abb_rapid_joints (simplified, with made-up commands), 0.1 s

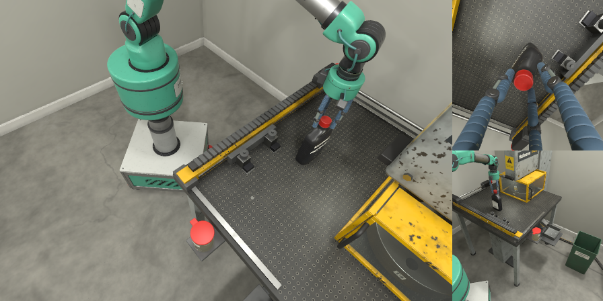R joints 30 30 20 62 0 68 -150, 781 -434 228, 0 0 -100, -86 -50 0, 54. Torso joints 161. Camera 466 -1053 878, -2 58 -82, 100 7 3
MoveAbsJ [30.1,30.2,19.6,61.9,0.1,68.3,-150.4], v10, fine, tool0;
g_MoveTo 54.3;
Set_torso [161.2];

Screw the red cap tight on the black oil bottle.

MoveAbsJ [29.6,30.8,19.4,61.3,0.1,68.5,-150.0], v30, fine, tool0;
